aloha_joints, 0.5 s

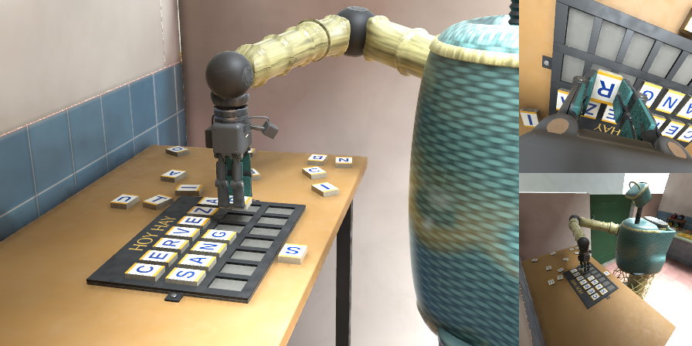R joints 100 18 88 118 99 87 -106, 528 127 59, 0 -1 -100, -42 91 -1, 39. Torso joints 546. Base. Camera -321 1038 508, 62 -72 -31, -76 -65 -3
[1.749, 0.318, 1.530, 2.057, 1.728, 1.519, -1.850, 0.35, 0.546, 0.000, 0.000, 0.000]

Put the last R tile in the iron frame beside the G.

[1.736, 0.243, 1.512, 2.033, 1.702, 1.486, -1.785, 0.29, 0.546, 0.000, 0.000, 0.000]
